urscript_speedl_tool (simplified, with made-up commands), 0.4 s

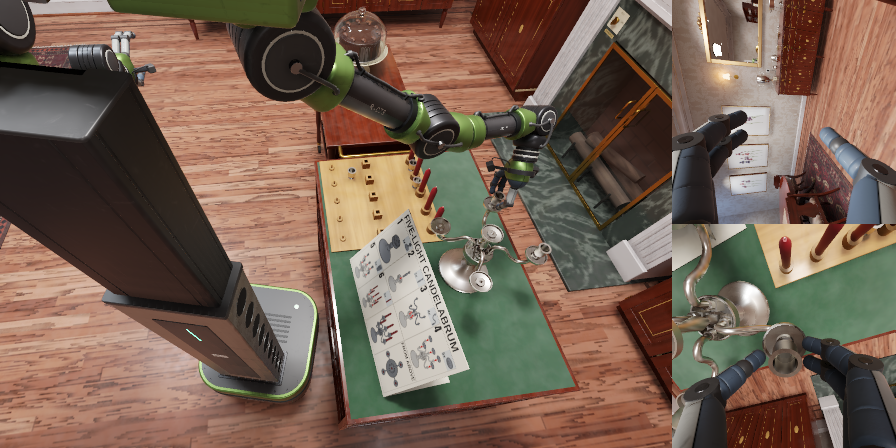R 495 798 598, -4 100 -3, 11 3 99, 40, tips 0 -29 145, 12 28 146, -12 28 146. L -559 585 926, -12 18 98, 2 98 -18, 80, tips 0 49 146, 12 -48 147, -12 -48 147. Base. Camera 1817, 2 85 53, 100 -2 0

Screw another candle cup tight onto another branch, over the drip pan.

right: speedl(in_tool([-0.002, 0.001, 0.001, -0.01, -0.01, -0.86]), a=5)
right: rq_move(192)
right: set_thumb([0.000, 0.020, -0.003])
right: set_index([0.000, -0.014, -0.003])
right: set_middle([0.000, -0.012, -0.002])
left: speedl(in_tool([0.000, 0.000, 0.000, 0.00, 0.00, 0.00]), a=5)
left: rq_move(93)
left: set_thumb([0.000, 0.000, 0.000])
left: set_index([0.000, 0.000, 0.000])
left: set_middle([0.000, 0.000, 0.000])
set_base([0.000, 0.000, 0.000])
